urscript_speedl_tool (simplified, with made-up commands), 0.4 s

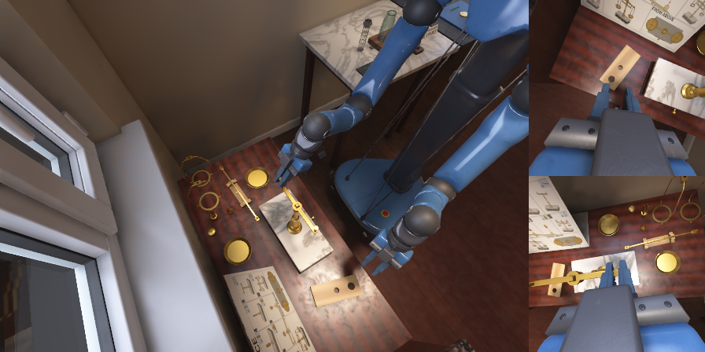R 4 758 395, -46 83 -32, -52 3 85, 11. L 268 840 141, -37 86 -34, -67 0 74, 27. Base. Camera 1054, -6 88 48, 100 6 0

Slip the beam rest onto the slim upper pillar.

right: speedl(in_tool([-0.020, 0.004, 0.028, 0.00, 0.00, 0.00]), a=5)
right: rq_move(255)
left: speedl(in_tool([0.000, 0.000, 0.000, 0.00, 0.00, 0.00]), a=5)
left: rq_move(181)
set_base([0.000, 0.000, 0.000])
